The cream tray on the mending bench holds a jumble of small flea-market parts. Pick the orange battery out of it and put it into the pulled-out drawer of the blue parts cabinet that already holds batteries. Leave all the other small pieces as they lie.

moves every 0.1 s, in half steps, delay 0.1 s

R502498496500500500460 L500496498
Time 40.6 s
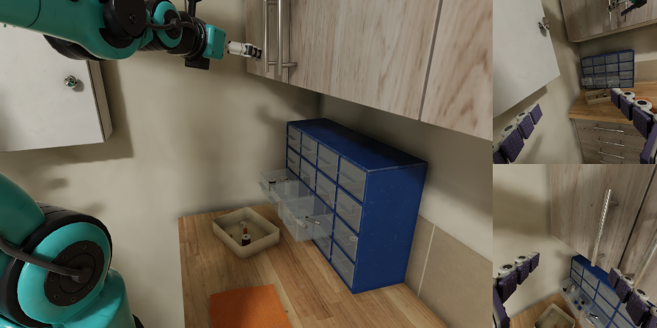C521 R497502431541517589589512457116e427476277 L354560420582507557557498418116e331478341

R498510502498500502460
R491528507493498505460
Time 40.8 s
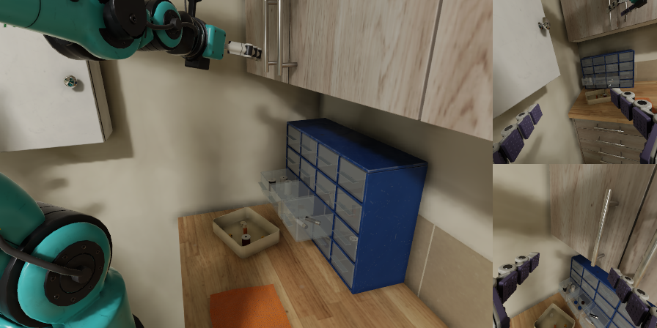C521 R497502431541517589589512456112e427476277 L354560420582507557557498418116e331478341

R482556518484498512460 L502498498
R477584525475500519460 L502498498
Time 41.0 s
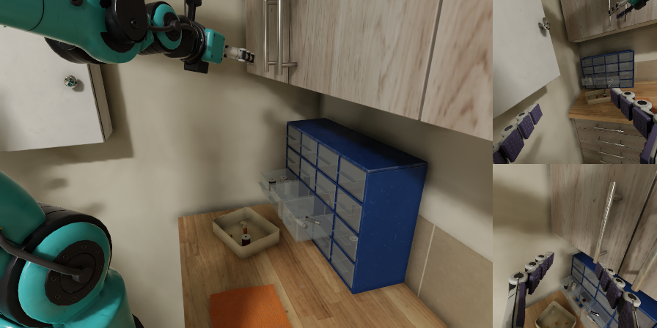C521 R496505432540520589589513457069e428475278 L354560420582507557557498418116e331478341

R476600529469504522475
R476606531465508522500
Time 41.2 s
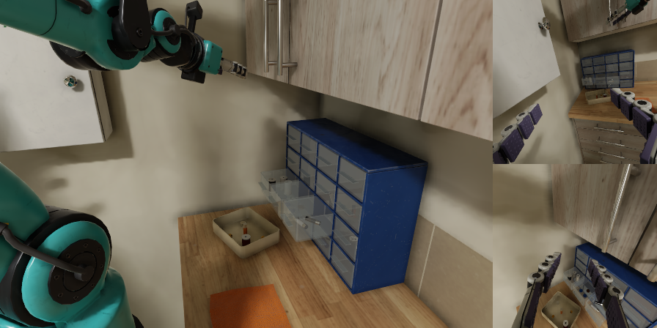C521 R494514435539530587588515455043e431473281 L354560420582507557557498418116e331478341

R478606529463514521500
R480606528461520517500
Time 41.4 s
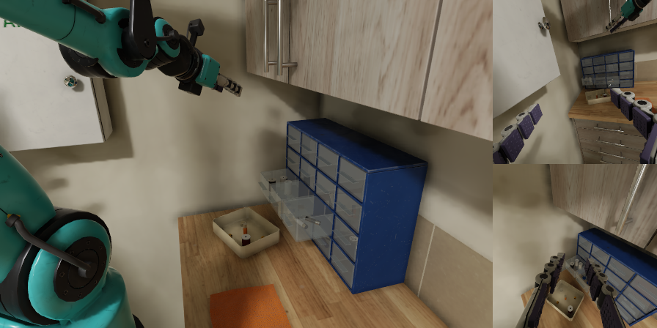C521 R491524438539541582586516451040e436470286 L354560420582507557557498418116e331478341

R482604528464526514500
R484606528469530508500
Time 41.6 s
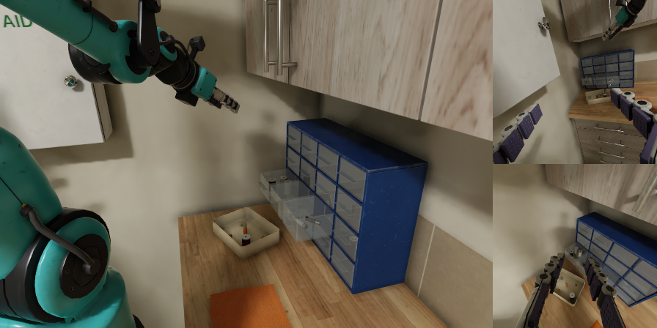C521 R490534441542553574581514444040e440466294 L354560420582507557557498418116e331478341

R486608528473536503500
R486610528480540499500
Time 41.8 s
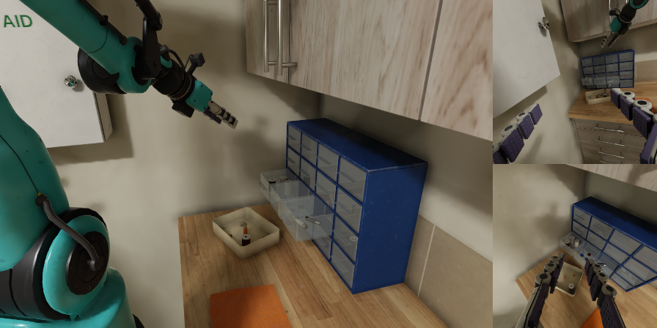C521 R488547444550561561573508432040e446462312 L354560420582507557557498418116e331478341

R488610531487542494500
R488614533493540491500
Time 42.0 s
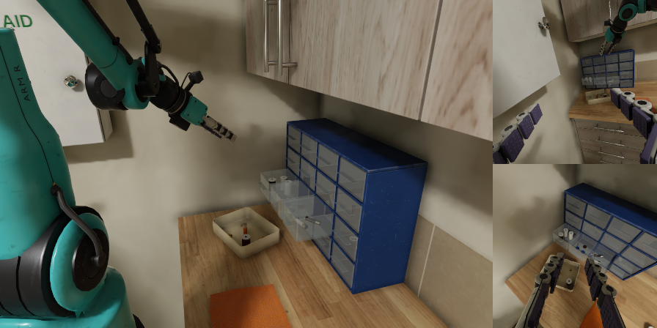C521 R487558447559562551563504423040e447462329 L354560420582507557557498418116e331478341

R489618535495534491500
R489620535499524496500
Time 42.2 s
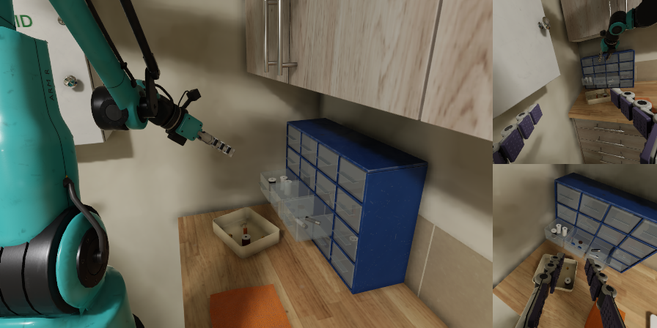C521 R486569451567561544554501416040e446466346 L354560420582507557557498418116e331478341

R491620535498512498500
R491620535
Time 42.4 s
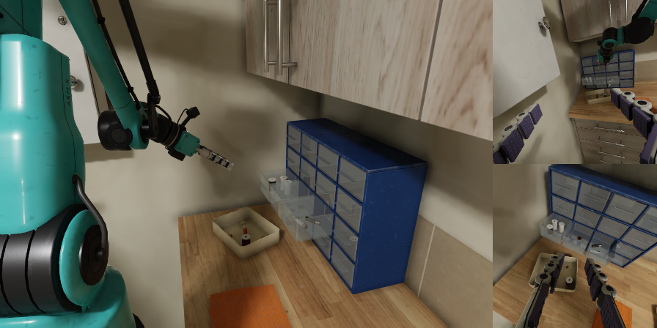C521 R485577454569560540550501413040e445469354 L354560421582507557557498418116e331478341

R493622535498502502500
R497622536
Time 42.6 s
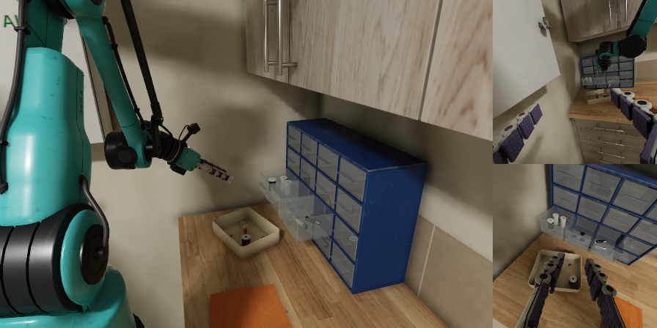C521 R484592458570559540549500413040e443479373 L354560420582507557557498418116e332478341

R501622538500502502500
R503622537500504502500
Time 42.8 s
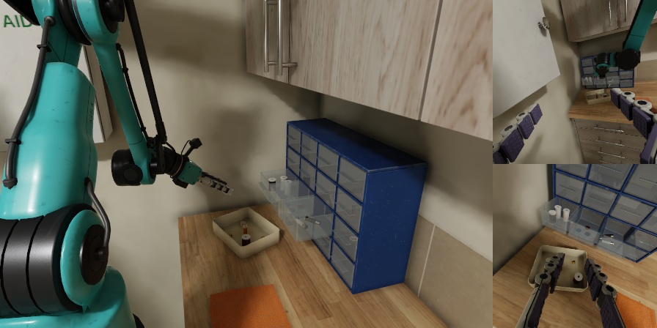C521 R484603462570559539549500413040e443488383 L354560420582507557557498418116e331478341

R508616535
R512606534500504502500
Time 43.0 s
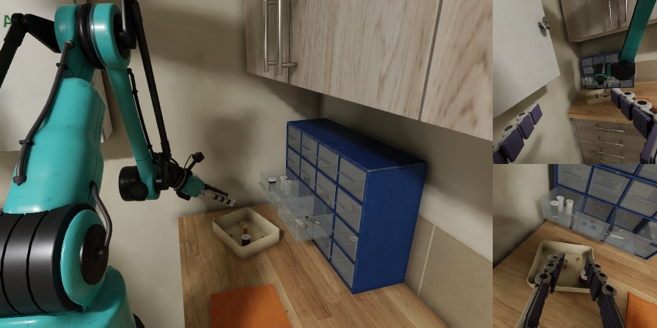C521 R485615465571559538548500412040e443498392 L354560420582507557557498418116e332478341

R515588528500504502500
R515570522500506502500
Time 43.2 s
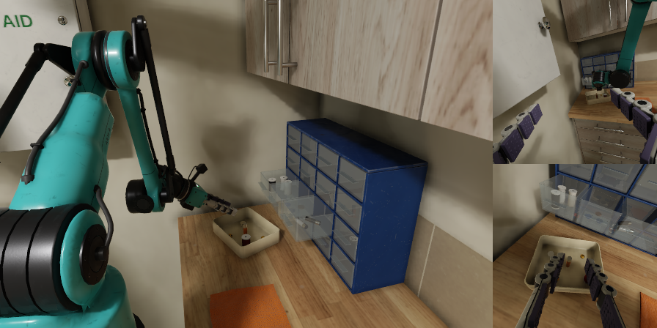C521 R486624468571559538546500411040e443507397 L354560420582507557557498418116e332478341

R512544514
R507520505
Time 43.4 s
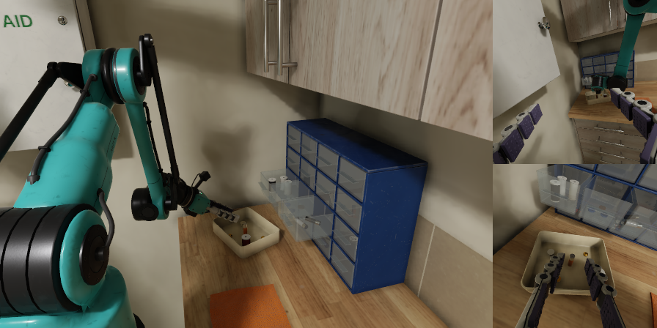C521 R487629470572560536545500411040e443510399 L354560420582507557557498418116e332478341

hold
hold
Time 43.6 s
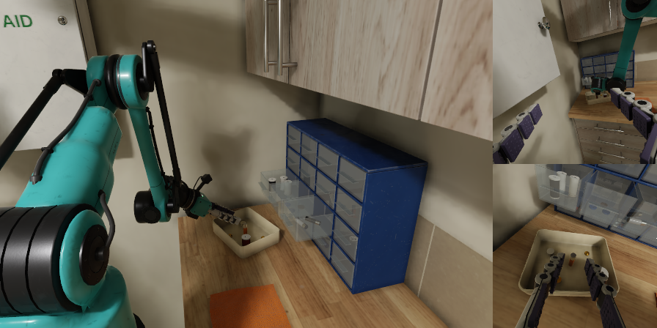C521 R488630470572560536545500411040e444512401 L354560420582507557557498418116e332478341

hold
hold
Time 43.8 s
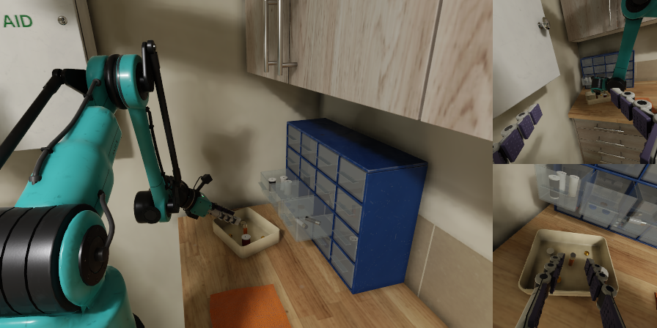C521 R488630470571560536545500411040e444512400 L354560420582507557557498418116e331478341

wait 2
R500492498
hold
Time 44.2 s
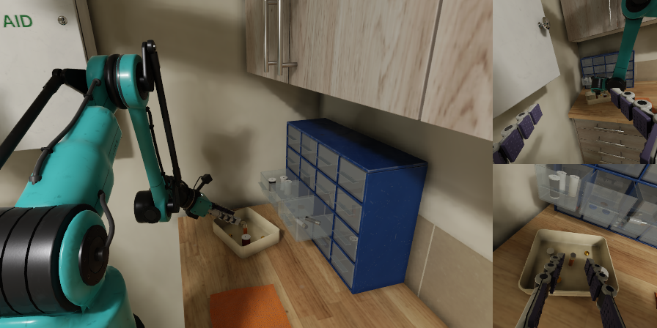C521 R488630470571560536545500411040e444512400 L354560420582507557557498418116e331478341

hold
hold
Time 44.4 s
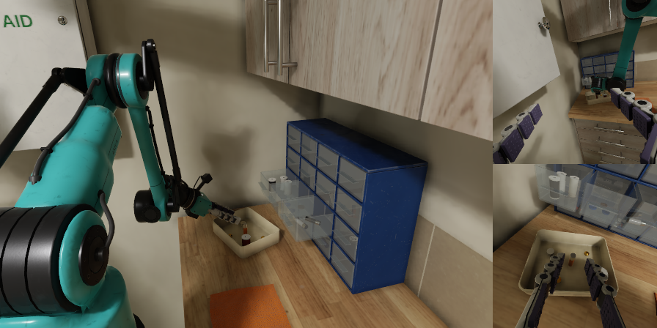C521 R488630470571560536545500411040e444512400 L354560420582507557557498418116e331478341

R502500498
R510512503
R521526511
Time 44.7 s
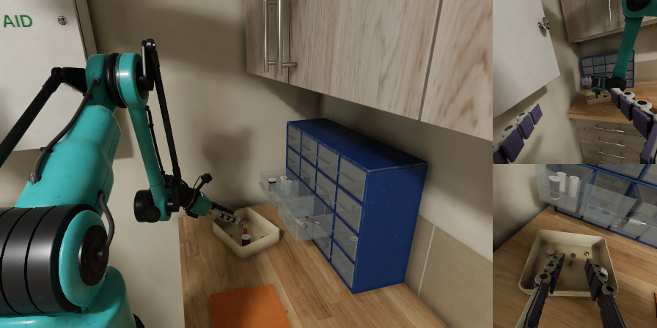C521 R488630470571560536545500411040e444512400 L354560420582507557557498418116e331478341

R530538516
R534544518498500500500
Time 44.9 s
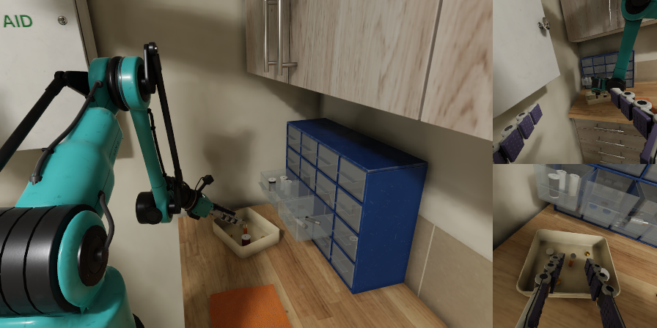C521 R490633472572560536545500411040e446516402 L354560420582507557557498418116e331478341

R530542516
R527534512
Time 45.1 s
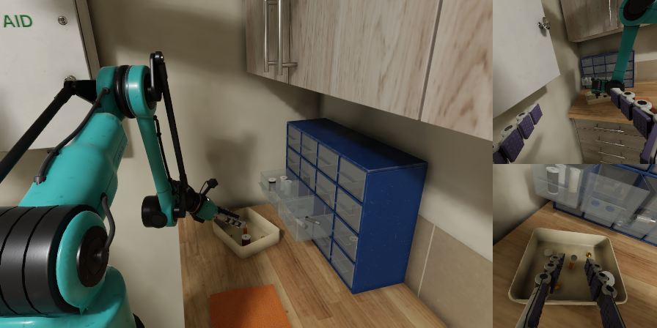C521 R493636473572560536545500411040e447519403 L354560420582507557557498418116e331478341

R519524508
R514516504
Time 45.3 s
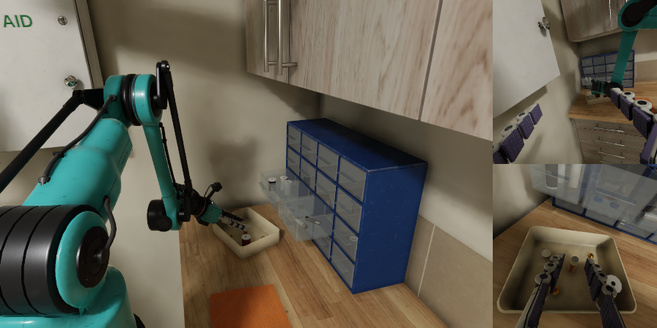C521 R495640475572560535545499411040e449522405 L354560420582507557557498418116e331478341

R508506501
hold
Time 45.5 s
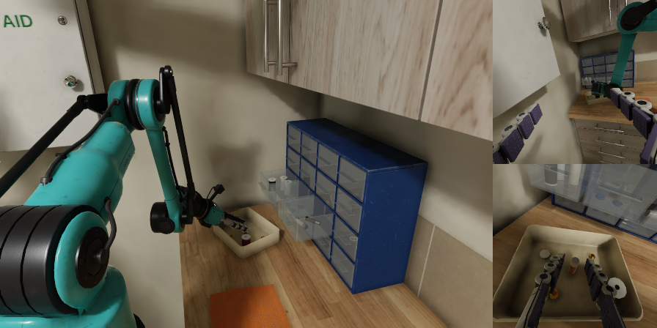C521 R497642475572560535545499411040e450524405 L354560420582507557557498418116e331478341

hold
hold
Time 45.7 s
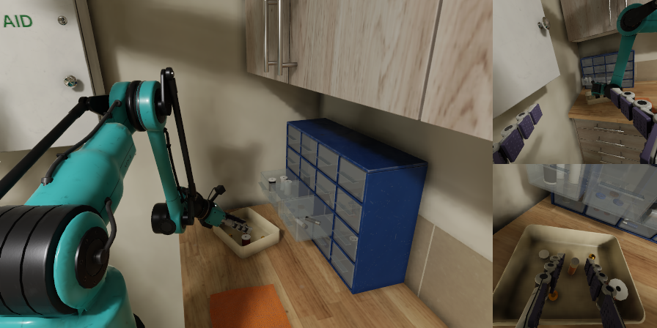C521 R497643475572560535545499411040e450525405 L354560420582507557557498418116e331478341

R500498498500500500460
hold
hold
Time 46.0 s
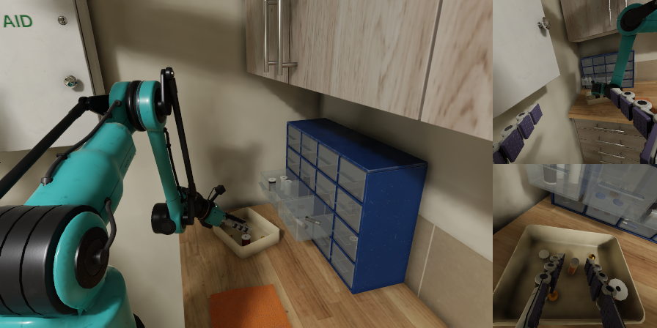C521 R497643475572560535545499411039e450525405 L354560420582507557557498418116e331478341

hold
hold
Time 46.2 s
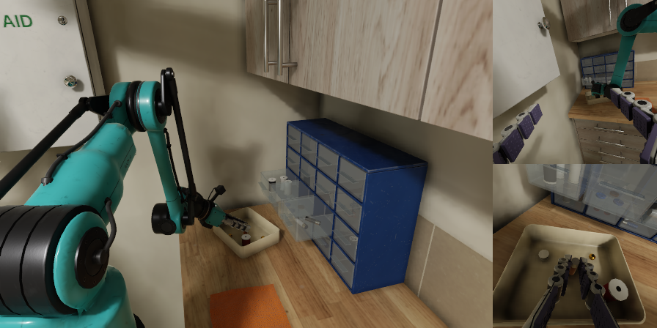C521 R497643475572560535545499411013e450525405 L354560420582507557557498418116e331478341

hold
R501486496
R505468495
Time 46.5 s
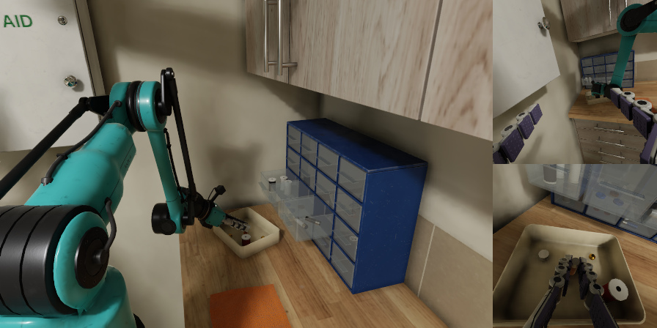C521 R497643475572560535545499411012e450525405 L354560420582507557557498418116e331478341

R511440489
R518412482
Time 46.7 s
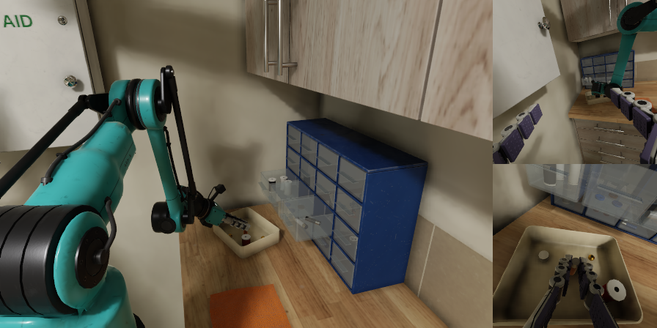C521 R498641475572560535545499411012e450523405 L354560420582507557557498418116e331478341

R525392477502504502500
R534380474500506502500
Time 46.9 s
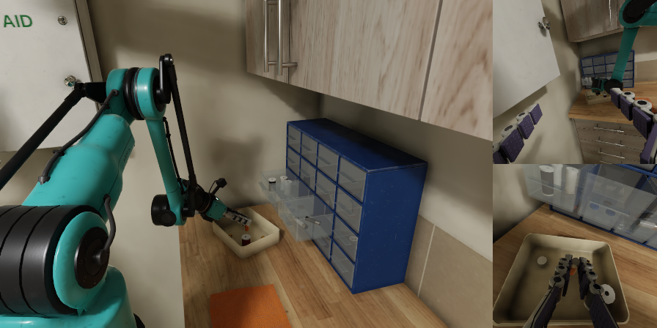C521 R499634474571561535545499411012e451516402 L354560421582507557557498418116e331478341

R542378471500508502500
R548378468500510502500
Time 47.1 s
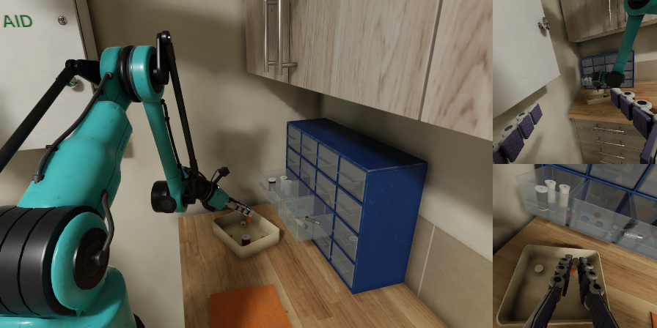C521 R503621471571562533542500409012e453502394 L354560420582507557557498418116e331478341

R557384465500512502500
R566392460500512502500
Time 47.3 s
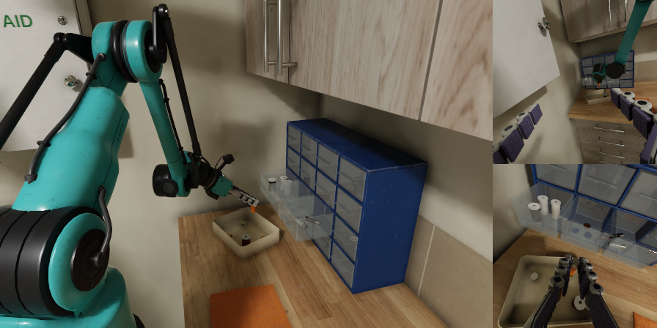C521 R506612469571563531540500408012e454497391 L354560420582507557557498418116e331478341

R580406456500512502500
R595424452499512504500
